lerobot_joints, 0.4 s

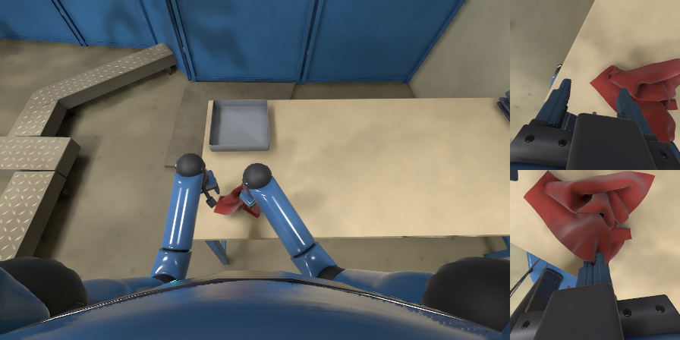R joints -34 3 104 -2 -100 -13, 416 3 919, 12 4 -99, 72 -69 7, 4. L joints -7 -1 108 0 -102 29, 443 173 912, 9 -1 -100, 37 -93 4, 66. Torso joints 776. Base. Head 0 60. Camera 97 0 1685, 50 0 -87, 0 -100 0
{"right_j1.pos": -34.3, "right_j2.pos": 3.5, "right_j3.pos": 104.0, "right_j4.pos": -2.4, "right_j5.pos": -100.4, "right_j6.pos": -12.8, "right_grip.pos": 4, "left_j1.pos": -6.6, "left_j2.pos": -0.9, "left_j3.pos": 107.9, "left_j4.pos": 0.0, "left_j5.pos": -102.1, "left_j6.pos": 28.6, "left_grip.pos": 71, "t1.pos": 776.1, "forward.pos": 0.0, "left.pos": 0.0, "turn_left.pos": 0.0, "pan.pos": 0.0, "tilt.pos": 60.1}

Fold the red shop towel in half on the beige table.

{"right_j1.pos": -33.5, "right_j2.pos": 3.3, "right_j3.pos": 103.1, "right_j4.pos": -1.3, "right_j5.pos": -99.3, "right_j6.pos": -13.3, "right_grip.pos": 6, "left_j1.pos": -10.0, "left_j2.pos": -3.4, "left_j3.pos": 106.3, "left_j4.pos": 1.5, "left_j5.pos": -101.0, "left_j6.pos": 39.4, "left_grip.pos": 56, "t1.pos": 776.2, "forward.pos": 0.0, "left.pos": -0.1, "turn_left.pos": 0.0, "pan.pos": -0.1, "tilt.pos": 60.1}
